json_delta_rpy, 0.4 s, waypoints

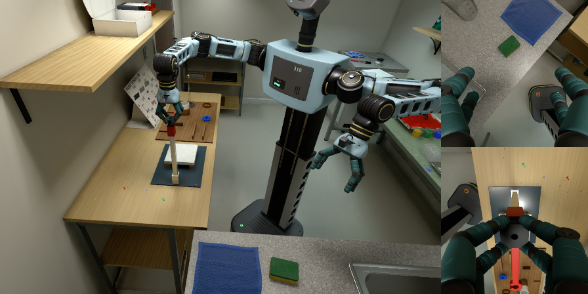R 583 -205 357, 0 1 -100, 71 -70 0, 10, tips 19 -13 129, 19 13 129, -19 13 129, -19 -12 129. L 403 390 374, 42 -3 -91, -9 -100 0, 99, tips 19 58 131, 19 -57 131, -19 -58 131, -19 58 131. Base. Camera 1031 563 886, -55 -58 -60, -74 67 4

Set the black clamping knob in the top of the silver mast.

{"right": {"position": {"x": -0.2, "y": -1.0, "z": -9.0}, "rotation": {"roll": 0.0, "pitch": -0.2, "yaw": 0.0}, "grip": 0.00, "thumb": {"thumb_x": -1.4, "thumb_y": 20.4, "thumb_z": -10.3}, "index": {"index_x": 2.0, "index_y": -34.8, "index_z": -24.0}, "middle": {"middle_x": 2.0, "middle_y": -34.1, "middle_z": -24.0}, "ring": {"ring_x": 2.0, "ring_y": 35.0, "ring_z": -24.0}}, "left": {"position": {"x": -0.6, "y": -0.6, "z": 0.4}, "thumb": {"thumb_x": 0.0, "thumb_y": -0.2, "thumb_z": 0.4}, "index": {"index_x": 0.0, "index_y": -0.3, "index_z": -0.1}, "middle": {"middle_x": 0.0, "middle_y": -0.2, "middle_z": 0.0}, "ring": {"ring_x": 0.0, "ring_y": 0.5, "ring_z": 0.2}}, "base": {"forward": -0.1, "left": -0.1, "turn_left": 0.0}}
